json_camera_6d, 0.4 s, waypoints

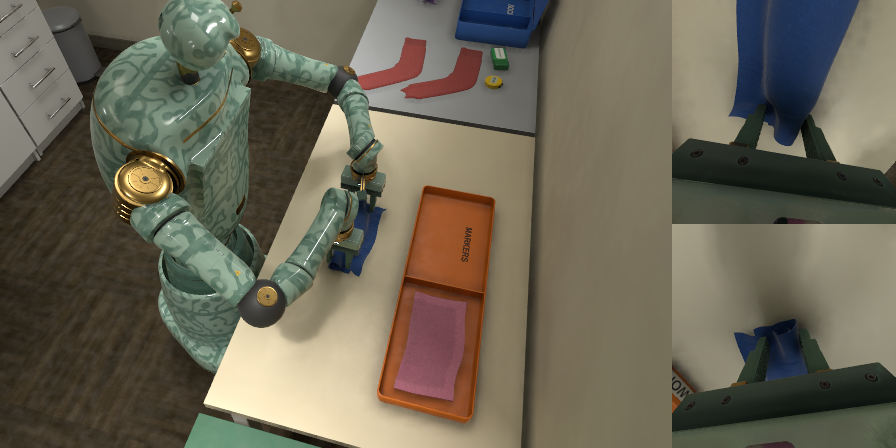R 7 92 1300, 0 63 78, -95 -24 20, 40. L 72 -53 1415, 1 62 78, -95 -24 20, 47. Base. Camera 1091, -1 -62 -78
{"right": {"position": [0.007, 0.092, 1.300], "rotation": [-0.317, 0.739, -0.595, -0.948, -0.245, 0.201], "gripper": 0.040}, "left": {"position": [0.072, -0.053, 1.415], "rotation": [-0.309, 0.745, -0.592, -0.951, -0.239, 0.197], "gripper": 0.047}, "base": [0.000, 0.000, 0.000]}

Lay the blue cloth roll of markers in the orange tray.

{"right": {"position": [0.008, 0.093, 1.300], "rotation": [-0.317, 0.739, -0.595, -0.948, -0.245, 0.201], "gripper": 0.020}, "left": {"position": [0.072, -0.052, 1.415], "rotation": [-0.309, 0.743, -0.594, -0.951, -0.243, 0.191], "gripper": 0.027}, "base": [0.000, 0.000, 0.000]}
